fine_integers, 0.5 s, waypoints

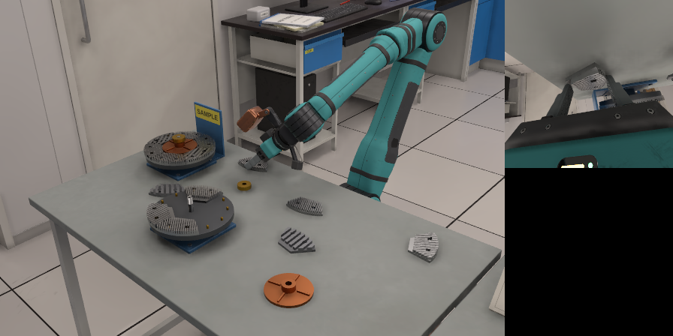R 287 -213 17, 0 -72 -69, 100 0 0, 62. Camera 1467 632 753, -72 -52 -46, -57 82 -4
28687,-21339,1731,17496,17453,-7461,6216

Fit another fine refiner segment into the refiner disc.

31608,-20331,9036,15838,18609,-6756,5118
